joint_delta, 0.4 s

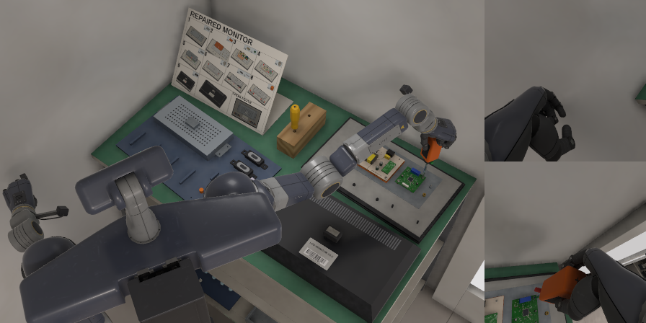R joints 77 72 9 34 -19 -70 19, 183 -878 204, 2 -1 -100, -18 -98 1, 35, tips 9 19 124, 24 67 125, 7 70 125, -11 44 55, -22 42 51. L joints 32 2 -13 125 22 -58 -18, 499 271 209, 57 0 -82, -82 0 -57, 6, tips 17 -32 107, 18 -62 108, 6 -43 74, -10 -40 66, -21 -39 59. Torso joints 618. Base. Camera -641 1 1643, 56 -19 -81, -38 -93 -5

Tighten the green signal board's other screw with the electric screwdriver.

R499500496496487492515485t515543484i496482494m498480492r500499500l501499501 L499500499501498499502500 B500500500
